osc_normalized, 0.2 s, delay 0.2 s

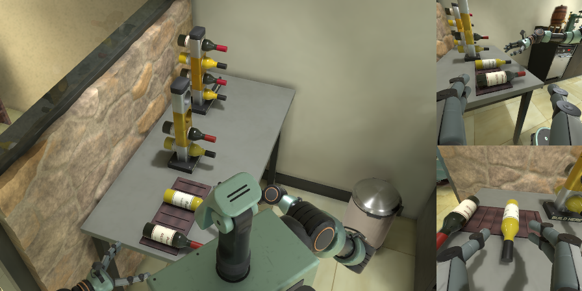R 519 -261 106, 72 57 -41, 65 -75 11, 65, tips 0 -41 146, 12 40 147, -12 40 146. L 441 113 133, 19 -96 -19, -98 -20 1, 126, tips 0 75 145, 12 -74 147, -12 -74 147. Base. Camera -300 280 1327, 59 -40 -70, -56 -83 0

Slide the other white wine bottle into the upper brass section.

[-0.005, -0.008, 0.000, 0.008, -0.001, 0.000, -0.01, 0.000, 0.000, 0.000, 0.000, 0.000, 0.000, 0.000, 0.000, 0.000, -0.005, -0.008, 0.004, 0.007, -0.002, 0.000, -1.00, 0.000, 0.000, 0.000, 0.000, 0.000, 0.000, 0.000, 0.000, 0.000, 0.133, 0.179, -0.053]
